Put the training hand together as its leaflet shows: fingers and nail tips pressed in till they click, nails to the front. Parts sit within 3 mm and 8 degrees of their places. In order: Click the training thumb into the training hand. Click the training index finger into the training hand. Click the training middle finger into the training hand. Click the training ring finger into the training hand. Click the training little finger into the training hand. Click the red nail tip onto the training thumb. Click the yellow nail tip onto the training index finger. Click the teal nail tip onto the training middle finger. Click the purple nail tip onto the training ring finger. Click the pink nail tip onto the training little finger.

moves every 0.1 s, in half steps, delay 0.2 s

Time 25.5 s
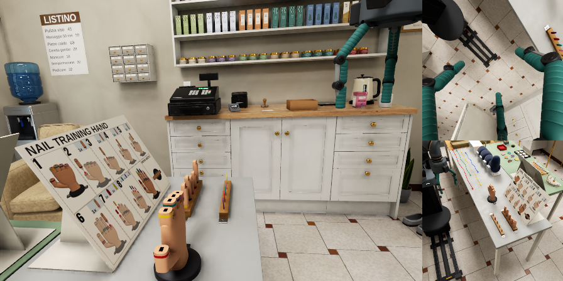C514 R578511352500600500401500511128e597469306

hold
B501500502
B504500507
B509500515
B514500523
B519499530
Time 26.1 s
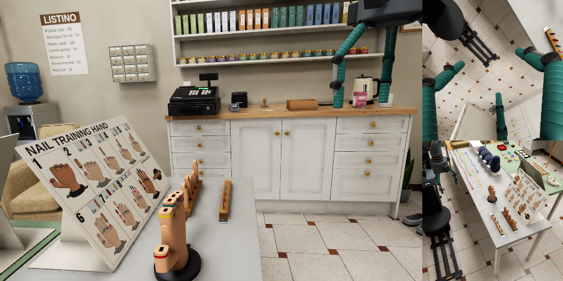C514 R576511352500600501401500510128e596469306

B524499537
B529498544
B533496550
B537495556
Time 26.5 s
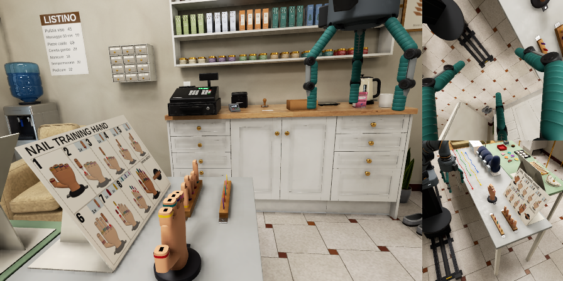C514 R564511356500600501400500500128e589469311

B542493561
B546489566
B550486571
B553483575
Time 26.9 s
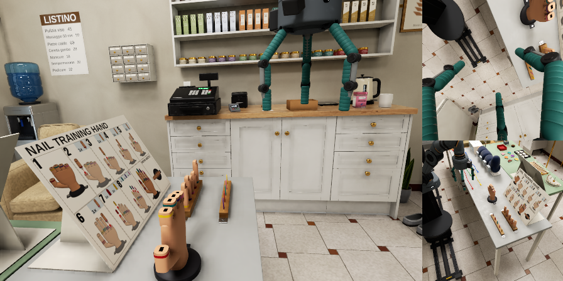C514 R543511360500600500402500483128e576469320

B554478577
B556474580
B556470582
B555465584
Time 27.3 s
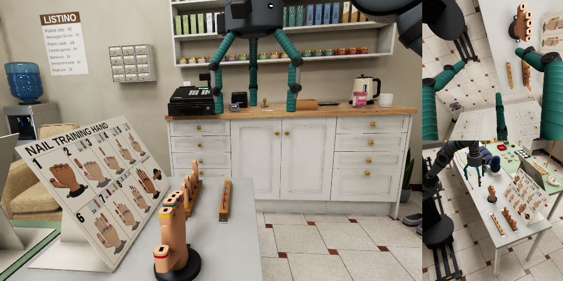C514 R521511362500600500408500461128e562469330

B554462584
B551459583
B547456582
B543454581
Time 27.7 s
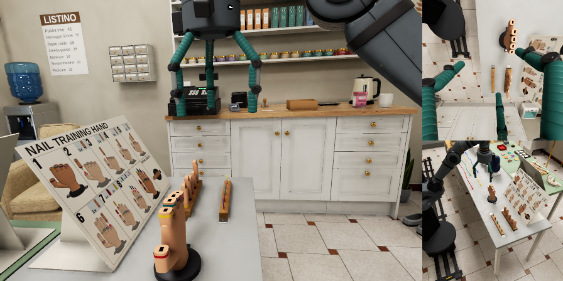C514 R503511360500600500421500439128e550469339

B539453579
B535454576
B529455573
B524457569
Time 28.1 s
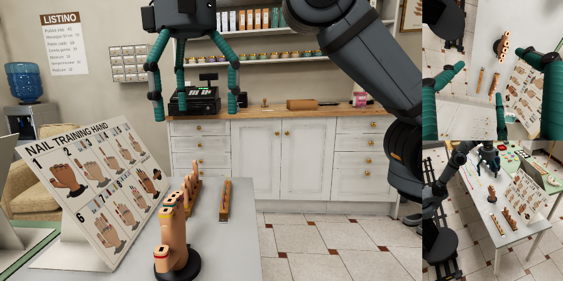C514 R494511353500600500438500422128e544469345

B521460564
B516463557
B512467552
B510471546
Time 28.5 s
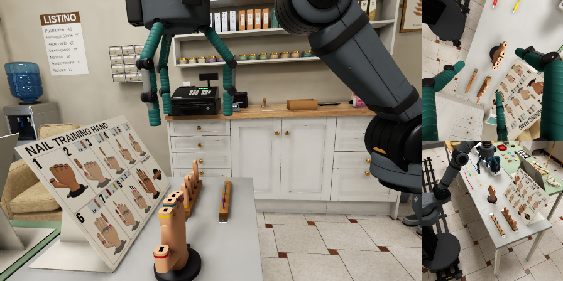C514 R493511344500600500455500411128e542469346

B507475540
B505480533
B504485526
B502489518
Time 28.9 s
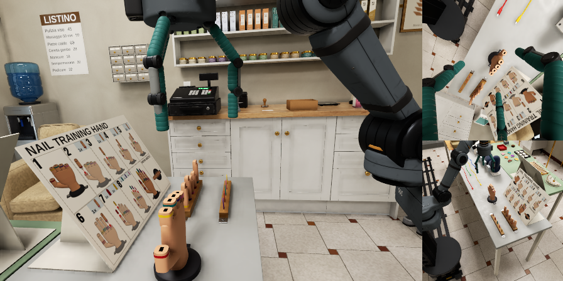C514 R495511337500600500467500405128e544469346

B501493511
hold
hold
hold
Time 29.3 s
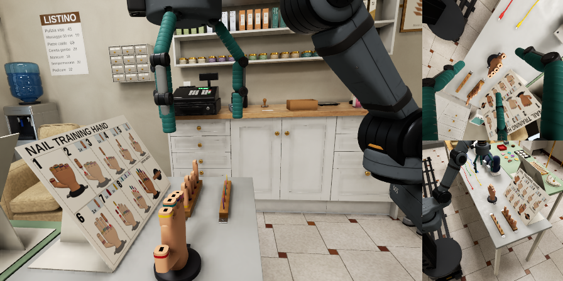C514 R496511334499600500472500404128e545469345

hold
hold
hold
hold
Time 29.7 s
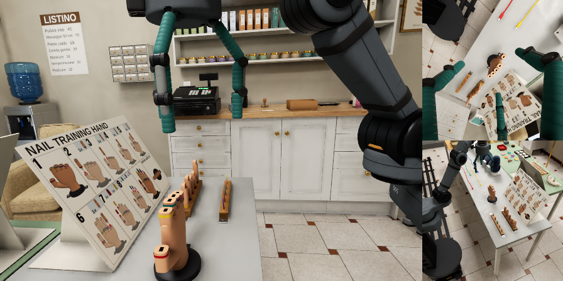C514 R496511334499600500472500404128e545469345

hold
Re505492502
R500502500e514480504
Re516470505
Re519464506
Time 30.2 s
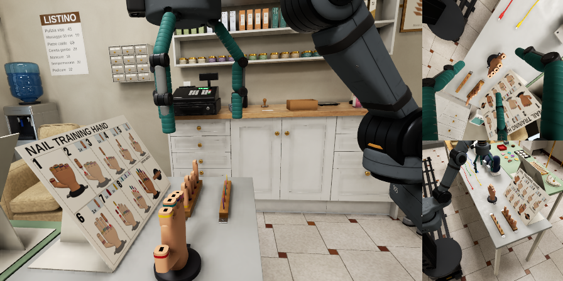C514 R496511334500600500472500404128e545469345

Re521458505
Re521454505
Re519450506
Re518448504
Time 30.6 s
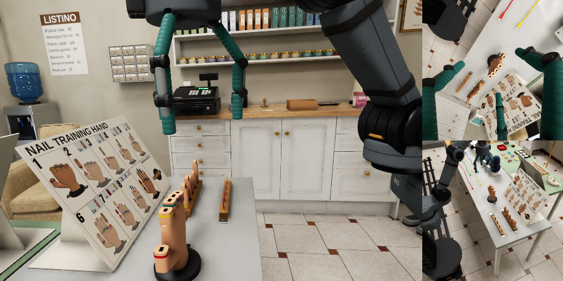C514 R496512334500600500472500404128e550459346

Re515448503
Re513450502
Re510452501
Re508454502
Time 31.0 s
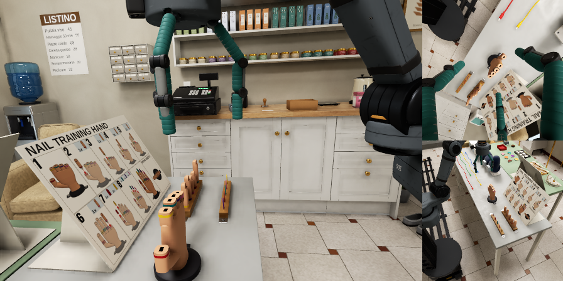C514 R496512334500600500472500404128e552451347

Re507456501
Re504458500
Re503464501
Re503468501
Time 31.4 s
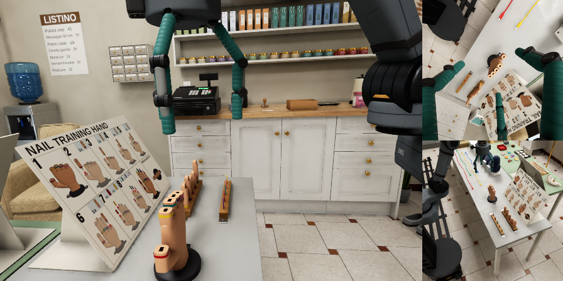C514 R496512334500600500472500404128e554439347

Re502474499
R500498500e502478499
Re502484499
R502498499
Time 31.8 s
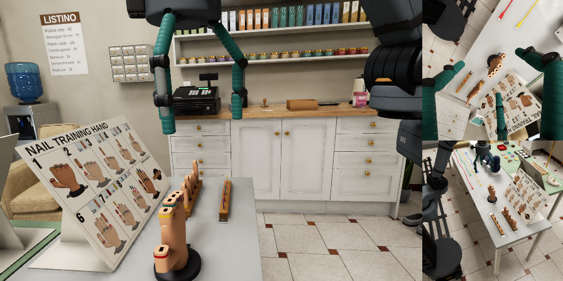C514 R496512334500600500472500404128e554434347

R500498500
hold
hold
R498510522500494500460
R497520545500486500460
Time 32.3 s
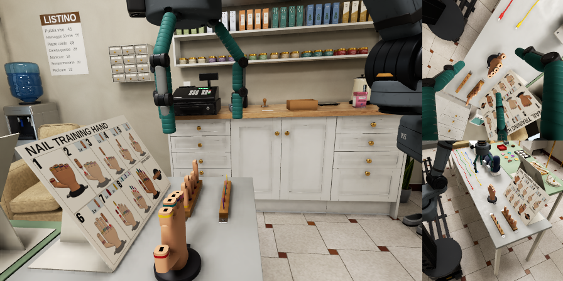C514 R496511334500600500472500404128e554432347

R495530566500484500460
R493534576500484500460
R492540586500484500460
R491544593500484500460
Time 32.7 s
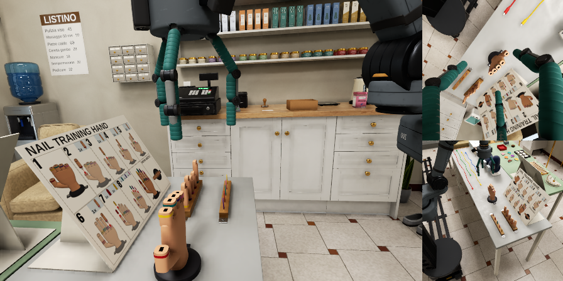C514 R495515343500600500480500402115e553432351

R491546598500484500460
R490546601500484500460
R490546601500484500460
R491546602500484500460
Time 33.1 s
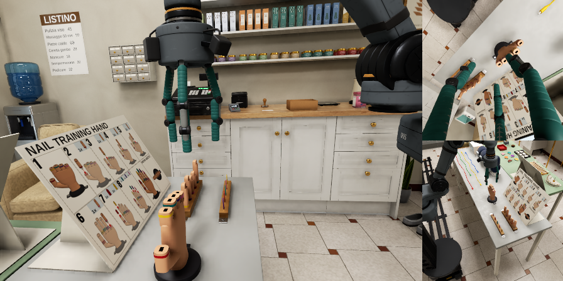C514 R493525362500600500492500400080e550434362

R491546602501484502468
R490546601501484502500
R490548601501484502500
R490548601501484502500
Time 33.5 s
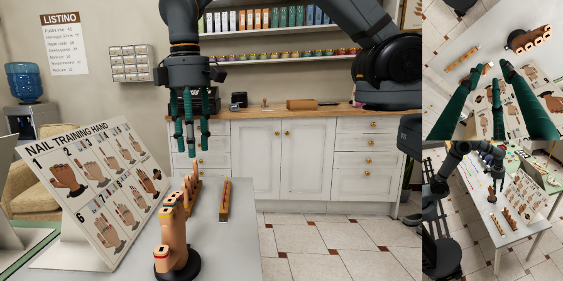C514 R491535384500600500505500400044e544439376

R489546599501484502500
R490546596500484500500
R491544593500484500500
R491542589501484502500
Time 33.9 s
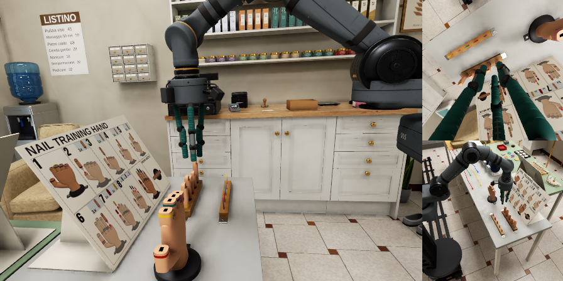C514 R489546406500600500517500402030e539447390

R492538579501482502500
R493534567501482502500
R494526548501484502500
R496518531501486502500
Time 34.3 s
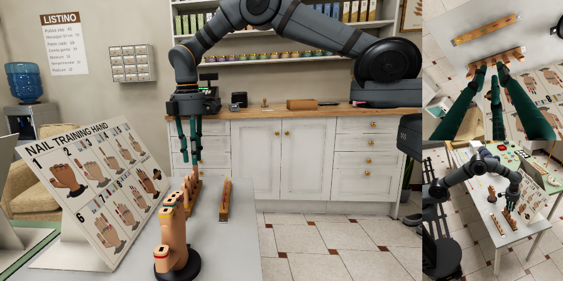C514 R487555425501600499530499405030e536458403

R497508515501490502500
hold
R499500498501500502500
hold
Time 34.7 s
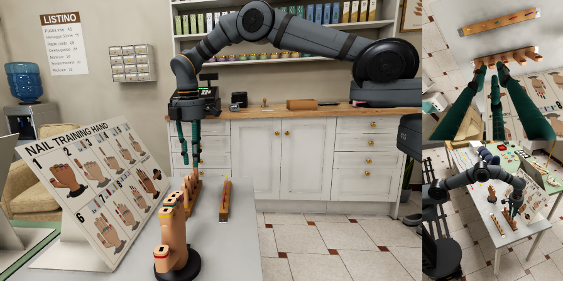C514 R486559433501600500540499408030e535464409

hold
R499518503
R497536504500502500500
R499540503
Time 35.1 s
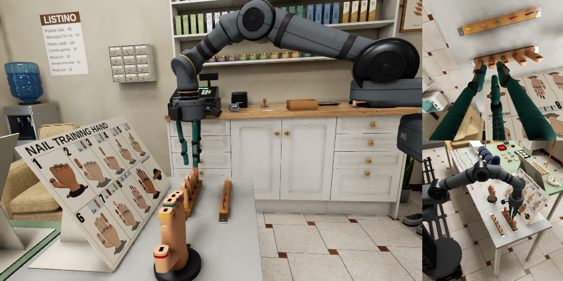C514 R486559433500600500540500408030e535464409

R498534501
R500530500
R500526500
R500520500
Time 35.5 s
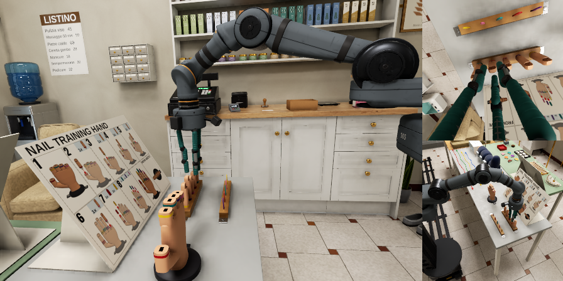C514 R486567433500600500539500408030e534468410

R500512500500500500481
R500506500
R500504500
hold
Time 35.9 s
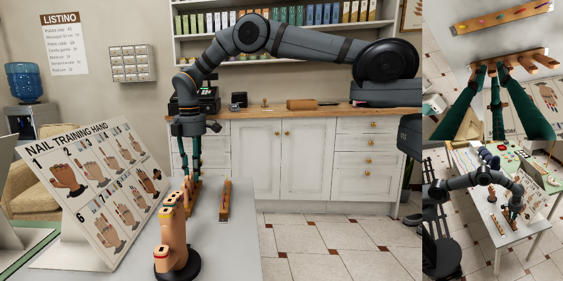C514 R486572433500600500539500408029e533471410

hold
hold
hold
hold
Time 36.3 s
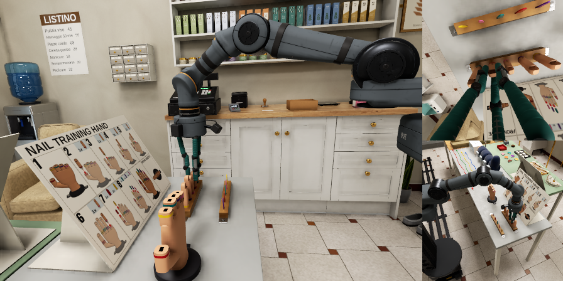C514 R486572433500600500539500408020e533471410

R501486502
R500470500
R508458494
R518456483
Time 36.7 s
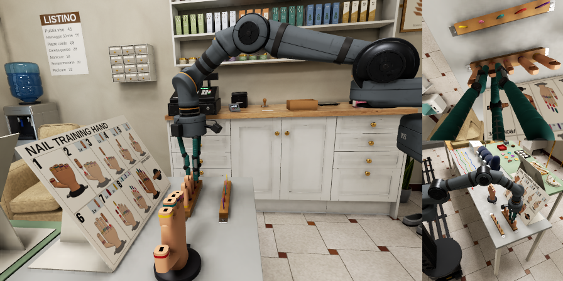C514 R486571433500600500539500408020e533470410

R537454467
R549456448
R548460424
R537466403
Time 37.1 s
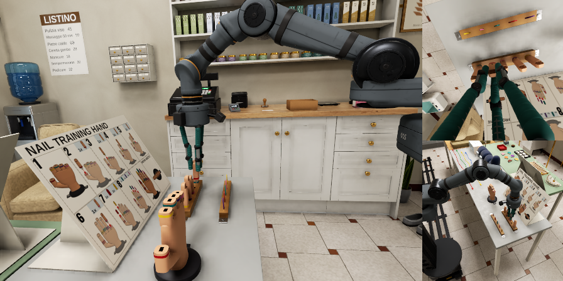C514 R490562430499600500539500408020e537459407

R521474391
R508480389
R503482387
R500484386
